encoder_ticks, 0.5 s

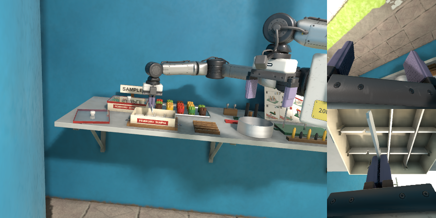R joints 87 90 -91 70 92 -86 102, 364 -748 98, 0 1 -100, -84 54 0, 2. L joints 109 4 -89 77 108 -96 74, 513 -71 286, 0 0 -100, 0 -100 0, 94. Torso joints 278. Base. Camera 1176 271 407, -64 -73 -24, -76 64 8
3038,3076,1008,2848,3097,1072,3211,2,3283,2097,1032,2929,3272,956,2892,94,278,0,0,2048

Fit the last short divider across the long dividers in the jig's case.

3017,3006,1008,2696,3112,1086,3252,0,3283,2097,1033,2929,3273,956,2892,94,278,0,0,2048
